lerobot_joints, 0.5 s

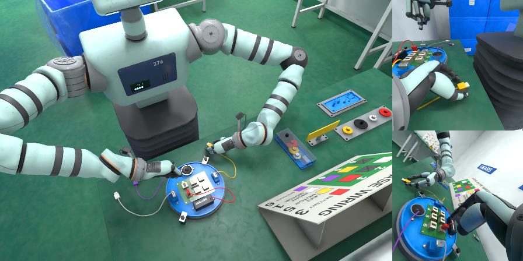R joints 111 66 -122 130 -43 -18 141, 417 -46 112, 14 38 -91, 32 86 41, 0, tips 18 36 68, 15 37 103, 5 36 62. L joints 58 69 -76 114 -67 58 131, 300 133 14, -67 -18 -72, -25 97 0, 16, tips 12 -19 105, 13 -60 105, 6 -36 62. Torso joints 190. Base. Camera 774 -98 771, -59 22 -78, 42 91 -6
{"right_j1.pos": 110.6, "right_j2.pos": 65.7, "right_j3.pos": -121.8, "right_j4.pos": 129.8, "right_j5.pos": -42.6, "right_j6.pos": -18.3, "right_j7.pos": 140.9, "right_grip.pos": 0, "right_thumb_x.pos": 17.9, "right_thumb_y.pos": 36.4, "right_thumb_z.pos": 67.6, "right_index_x.pos": 15.2, "right_index_y.pos": 36.8, "right_index_z.pos": 103.4, "right_middle_x.pos": 5.4, "right_middle_y.pos": 36.3, "right_middle_z.pos": 62.2, "left_j1.pos": 58.1, "left_j2.pos": 68.6, "left_j3.pos": -75.9, "left_j4.pos": 113.8, "left_j5.pos": -66.6, "left_j6.pos": 57.9, "left_j7.pos": 130.9, "left_grip.pos": 20, "left_thumb_x.pos": 12.2, "left_thumb_y.pos": -19.3, "left_thumb_z.pos": 104.6, "left_index_x.pos": 12.7, "left_index_y.pos": -59.9, "left_index_z.pos": 105.2, "left_middle_x.pos": 5.6, "left_middle_y.pos": -36.5, "left_middle_z.pos": 62.2, "t1.pos": 190.2, "forward.pos": 0.0, "left.pos": 0.0, "turn_left.pos": 0.0}

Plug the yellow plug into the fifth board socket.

{"right_j1.pos": 110.6, "right_j2.pos": 65.7, "right_j3.pos": -121.8, "right_j4.pos": 129.8, "right_j5.pos": -42.6, "right_j6.pos": -18.3, "right_j7.pos": 140.9, "right_grip.pos": 0, "right_thumb_x.pos": 18.8, "right_thumb_y.pos": 37.8, "right_thumb_z.pos": 68.5, "right_index_x.pos": 15.1, "right_index_y.pos": 38.0, "right_index_z.pos": 103.4, "right_middle_x.pos": 5.5, "right_middle_y.pos": 36.1, "right_middle_z.pos": 62.3, "left_j1.pos": 57.7, "left_j2.pos": 68.2, "left_j3.pos": -76.2, "left_j4.pos": 113.5, "left_j5.pos": -66.8, "left_j6.pos": 57.5, "left_j7.pos": 130.7, "left_grip.pos": 10, "left_thumb_x.pos": 12.8, "left_thumb_y.pos": -25.7, "left_thumb_z.pos": 104.6, "left_index_x.pos": 12.8, "left_index_y.pos": -55.9, "left_index_z.pos": 105.1, "left_middle_x.pos": 5.6, "left_middle_y.pos": -36.2, "left_middle_z.pos": 62.7, "t1.pos": 190.1, "forward.pos": 0.1, "left.pos": 0.1, "turn_left.pos": 0.0}
